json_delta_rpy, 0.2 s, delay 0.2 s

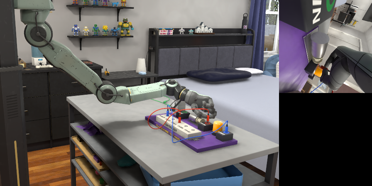R 614 -571 80, -52 -80 -31, 85 -52 -8, 0, tips 24 42 129, 25 66 132, 8 54 76, -14 52 67. Base. Camera -614 -1278 536, 70 67 -24, 69 -72 2

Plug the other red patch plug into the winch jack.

{"arm": {"position": {"x": 0.1, "y": -0.2, "z": -3.3}}}
